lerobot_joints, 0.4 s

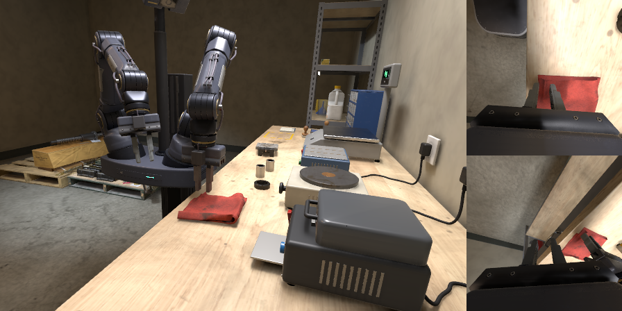R joints -60 48 -13 81 -5 45 17, 417 217 103, 24 29 -93, -59 80 10, 25. L joints 17 16 -6 105 -21 54 -11, 395 390 33, 0 0 -100, -1 100 0, 21. Torso joints 496. Camera 1036 672 321, -92 -28 -27, -30 95 3
{"right_j1.pos": -59.9, "right_j2.pos": 48.1, "right_j3.pos": -12.6, "right_j4.pos": 81.4, "right_j5.pos": -4.6, "right_j6.pos": 44.9, "right_j7.pos": 17.4, "right_grip.pos": 23, "left_j1.pos": 17.4, "left_j2.pos": 15.8, "left_j3.pos": -6.0, "left_j4.pos": 104.5, "left_j5.pos": -21.2, "left_j6.pos": 53.6, "left_j7.pos": -11.0, "left_grip.pos": 19, "t1.pos": 495.8}

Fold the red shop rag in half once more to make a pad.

{"right_j1.pos": -59.9, "right_j2.pos": 48.1, "right_j3.pos": -12.6, "right_j4.pos": 81.4, "right_j5.pos": -4.6, "right_j6.pos": 44.9, "right_j7.pos": 17.4, "right_grip.pos": 23, "left_j1.pos": 18.4, "left_j2.pos": 17.3, "left_j3.pos": -6.5, "left_j4.pos": 106.1, "left_j5.pos": -21.2, "left_j6.pos": 50.0, "left_j7.pos": -10.8, "left_grip.pos": 19, "t1.pos": 495.8}
